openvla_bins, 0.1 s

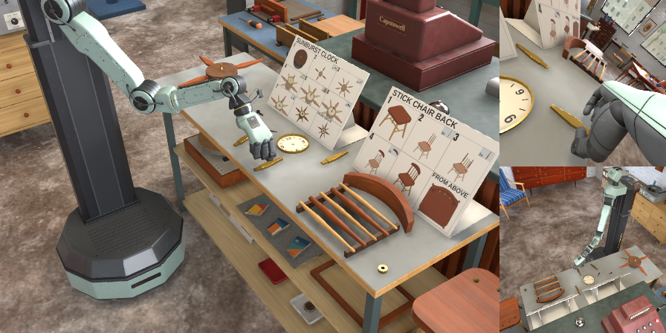R 43 -32 1824, 6 80 60, 54 48 -69, 16, tips 22 32 129, 23 81 130, 8 53 89, -13 49 80. Base. Camera 1105, -5 -80 -60

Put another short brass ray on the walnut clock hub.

129 130 127 128 128 128 36 128 128 128 128 128 128 128 128 128 128 128 128 128 128 128
